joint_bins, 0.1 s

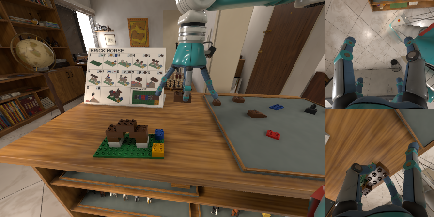R joints 71 76 -70 127 -90 83 110, 366 -283 979, 1 0 -100, -73 68 0, 25, tips 0 -19 122, 80 0 120, 0 19 122, -76 0 122. L joints 128 88 -79 107 -47 114 -35, 305 326 1307, 0 0 -100, 0 -100 0, 126, tips 0 73 123, 73 0 123, 0 -73 123, -73 0 123. Torso joints 473. Base. Head -35 28. Camera 151 -53 1095, 72 -51 -46, -58 -82 0

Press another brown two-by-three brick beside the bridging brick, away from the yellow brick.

133 111 128 118 127 132 132 20 128 128 128 128 128 128 128 128 128 128 128 128 128 128 128 128 128 128 128 255 128 128 128 128 128 128 128 128 128 128 128 128 128 128 128 128 128 128
